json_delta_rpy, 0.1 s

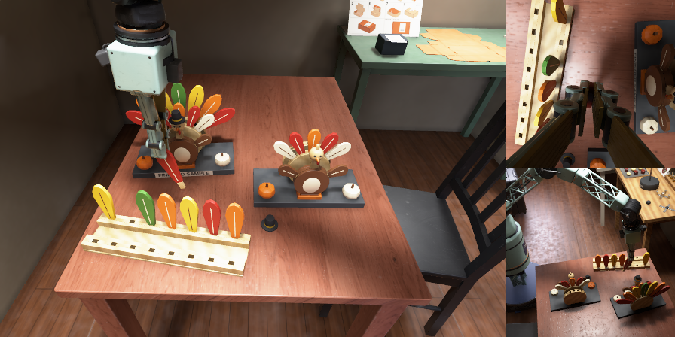R 819 -542 202, 7 -1 -100, -9 -100 1, 6. Base. Camera 608 4 616, 0 -76 -65, -100 -1 2

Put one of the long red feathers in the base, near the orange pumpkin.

{"arm": {"position": {"x": -15.5, "y": -12.6, "z": 1.4}, "rotation": {"roll": 0.4, "pitch": 3.9, "yaw": 0.7}, "grip": 0.00}}
